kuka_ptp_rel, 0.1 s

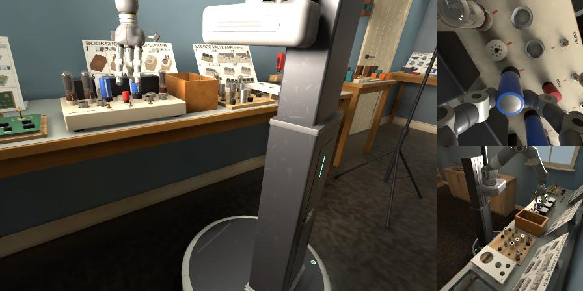R joints 24 48 50 115 -71 51 -87, 531 134 967, 3 -1 -100, -72 70 -3, 27, tips 0 -26 174, 30 96 176, 0 24 177, -30 95 176. Torso joints 886. Base. Camera -289 625 1086, 57 -71 -41, -77 -64 4

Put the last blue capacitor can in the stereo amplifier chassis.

PTP_REL {A1 0.08, A2 -0.16, A3 -0.09, A4 0.16, A5 0.32, A6 -0.39, A7 1.75}
GRIP(12.4)
